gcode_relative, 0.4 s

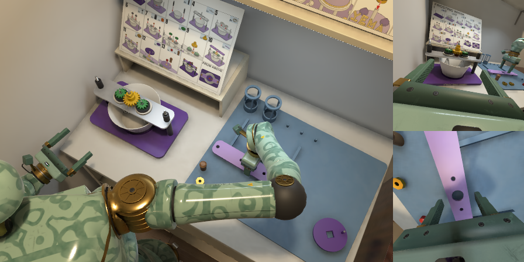R 187 -599 879, 0 0 -100, 63 -78 0, 74. L 390 -64 979, 48 -88 4, -88 -48 -1, 110. Base. Camera -190 -333 2025, 43 -9 -90, -29 -96 -4

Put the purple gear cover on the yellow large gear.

T1 G91 G1 X-1.1 Y1.1 Z-24.0 A0.0 B0.0 C0.2 S73.7
